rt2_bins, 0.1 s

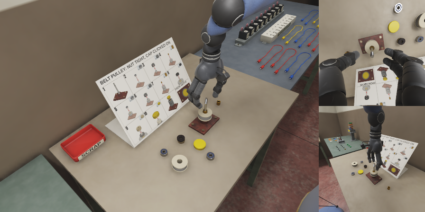R 591 -245 144, 1 0 -100, 35 94 1, 67, tips 0 -45 177, 15 44 178, -15 44 178. Base. Camera 277 385 743, 49 -55 -67, -78 -62 -7

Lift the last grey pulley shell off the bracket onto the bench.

0 128 128 114 128 128 128 142 128 128 128 128 128 128 128 128 128 128 128 128
